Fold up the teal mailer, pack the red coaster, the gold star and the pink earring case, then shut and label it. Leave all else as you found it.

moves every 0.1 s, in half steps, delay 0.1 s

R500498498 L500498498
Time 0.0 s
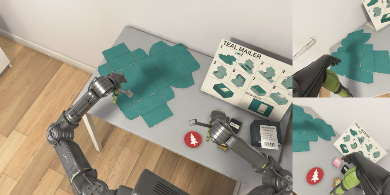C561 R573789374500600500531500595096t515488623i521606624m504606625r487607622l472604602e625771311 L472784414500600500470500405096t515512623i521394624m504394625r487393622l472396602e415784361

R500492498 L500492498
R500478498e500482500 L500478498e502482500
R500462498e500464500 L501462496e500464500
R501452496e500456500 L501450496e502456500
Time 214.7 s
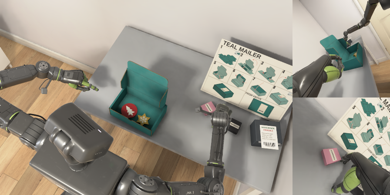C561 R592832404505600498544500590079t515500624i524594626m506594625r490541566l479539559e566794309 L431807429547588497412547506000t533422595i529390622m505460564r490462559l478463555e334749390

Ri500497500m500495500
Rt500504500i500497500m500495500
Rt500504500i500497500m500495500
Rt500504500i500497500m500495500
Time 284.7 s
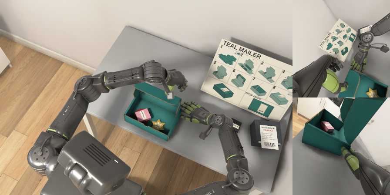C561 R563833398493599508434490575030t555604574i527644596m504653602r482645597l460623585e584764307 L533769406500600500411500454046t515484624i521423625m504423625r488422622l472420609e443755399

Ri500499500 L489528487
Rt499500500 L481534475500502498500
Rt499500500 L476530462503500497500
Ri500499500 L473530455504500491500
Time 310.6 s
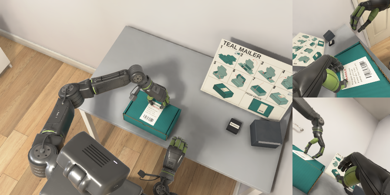C561 R536809363532550581519413546017t515531624i521562625m504562625r488563622l473565610e574800262 L515813413500600500405500530034t515477624i521428625m504427625r488426622l472425609e423775401

L479478468t500501500
L474496459500502500500e467500503
L477512466
L486520478
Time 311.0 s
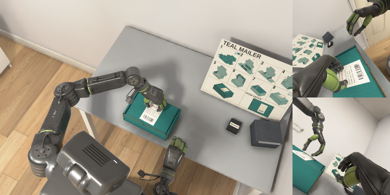C561 R536808363532550581519413546017t515531624i521562625m504562625r488563622l473565610e574800262 L511811407500600500405500531035t515478624i521428625m504428625r488426622l472425609e418774402

L492526490
L497518497
L496512499
L496502499
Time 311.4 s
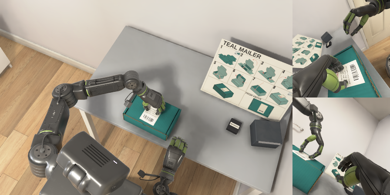C561 R536808363532550581519413546017t515531624i521562625m504562625r488563622l473565610e574800262 L511814405501600500405501531035t515479624i521428625m504429625r488426622l472425609e416776401

L496482501i500499500m500499501
L490472490m500499501
L482476469
L477496458
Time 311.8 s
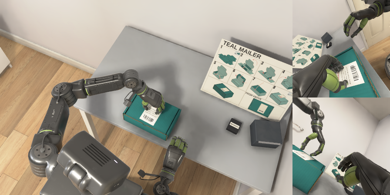C561 R536809363532550581519413546017t515531624i521562625m504562625r488563622l473565610e574800262 L509810404500600499405500531036t515478624i521428625m504427626r488426622l472425609e415775402

L481512465
L488522479
L494524490
L497518497
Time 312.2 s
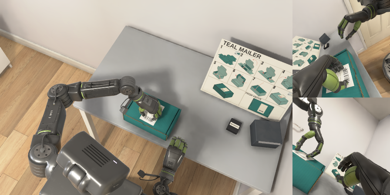C561 R536808363532550581519413546017t515531624i521562625m504562625r488563622l473565610e574800262 L506814398500600500405500531036t515478624i521427625m504427626r488426622l472425609e411776401

L496512499
L496500499
L496480501
L496472499
